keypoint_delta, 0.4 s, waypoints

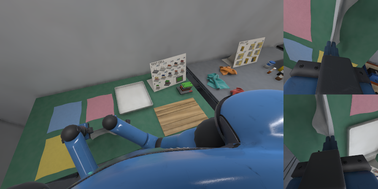R -183 689 224, -9 96 26, -29 -28 92, 3. L -357 689 173, -9 96 26, 29 28 -91, 2. Base. Head -17 54. Camera 1613, 0 81 58, 100 0 0

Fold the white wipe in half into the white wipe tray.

R534478532502502497499499505 L537482522496496517493489524 B500500500 E500500
